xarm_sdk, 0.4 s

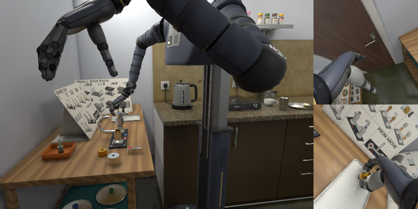R 300 -523 40, 0 1 -100, 100 -3 0, 38, tips 15 21 124, 24 73 125, 6 73 125, -10 40 66, -22 39 60. L 495 359 376, 0 0 -100, -100 0 0, 96, tips 15 12 123, 21 -106 124, 4 -106 125, -13 -107 122, -28 -104 102. Base. Camera 491 762 392, -34 -91 -22, -94 35 -1
right.set_servo_cartesian([300.1, -523.1, 40.5, -179.8, -0.3, 88.2])
right.set_gripper_position(333)
right.move_thumb(14.8, 20.7, 124.5)
right.move_index(23.9, 73.4, 125.2)
right.move_middle(6.1, 73.2, 125.1)
right.move_ring(-10.0, 40.4, 66.2)
right.move_little(-21.6, 39.4, 59.7)
left.set_servo_cartesian([494.8, 358.8, 375.9, 179.9, 0.0, -89.9])
left.set_gripper_position(850)
left.move_thumb(15.0, 12.0, 123.1)
left.move_index(21.1, -105.6, 124.2)
left.move_middle(4.0, -106.2, 125.3)
left.move_ring(-12.6, -106.9, 121.5)
left.move_little(-28.2, -104.4, 102.2)
base.move(0.0, 0.0, 0.0)

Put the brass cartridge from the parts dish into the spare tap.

right.set_servo_cartesian([300.1, -524.0, 40.0, -179.9, -0.2, 88.2])
right.set_gripper_position(259)
right.move_thumb(14.8, 25.7, 124.5)
right.move_index(23.8, 69.4, 125.2)
right.move_middle(6.1, 69.2, 125.1)
right.move_ring(-10.1, 40.2, 65.4)
right.move_little(-21.6, 39.4, 59.4)
left.set_servo_cartesian([494.2, 359.2, 376.0, 180.0, 0.0, -89.9])
base.move(0.1, -0.1, 0.0)
